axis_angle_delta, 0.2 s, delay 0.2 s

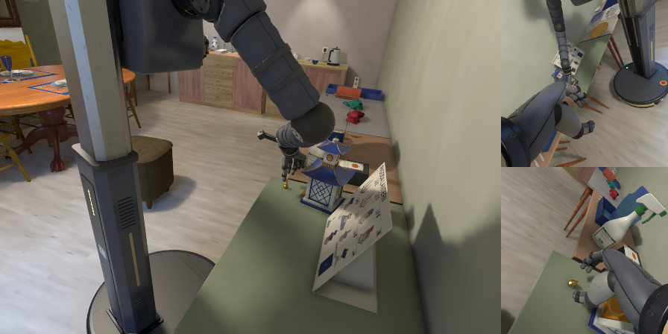R 467 -180 62, 0 0 -100, 97 26 0, 47, tips 15 15 125, 24 78 125, 6 77 125, -10 40 66, -22 39 60. L 396 295 402, 2 -1 -100, 27 96 -1, 36, tips 15 -21 124, 24 -72 125, 6 -72 125, -10 -40 66, -22 -39 59. Base. Camera -371 -740 607, 66 59 -47, 69 -72 6

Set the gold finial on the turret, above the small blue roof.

right position: 0.0 0.0 -3.5; rotation: 0.04 0.00 1.00 0.5; gripper: 3.4; thumb: 0.0 0.6 0.0; index: 0.0 -0.7 0.0; middle: 0.0 -0.5 0.0; ring: 0.0 0.0 0.0; little: 0.0 0.0 0.0
left position: 0.0 0.0 0.0; thumb: 0.0 0.0 0.0; index: 0.0 0.0 0.0; middle: 0.0 0.0 0.0; ring: 0.0 0.0 0.0; little: 0.0 0.0 0.0
base: 0.0 0.0 0.0
